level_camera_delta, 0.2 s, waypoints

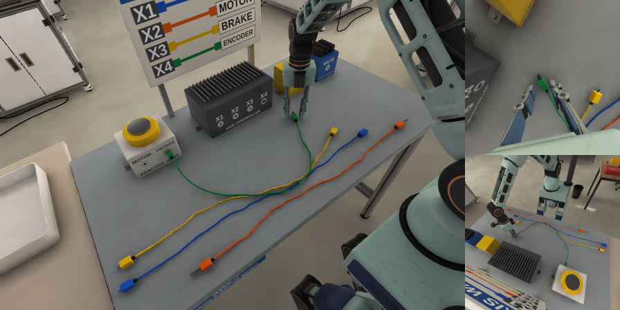R 164 614 703, -1 100 -8, 100 0 -9, 36. Base. Camera 651, -7 76 65, 100 9 0

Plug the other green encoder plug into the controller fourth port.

R501503499516493500500 B500500500
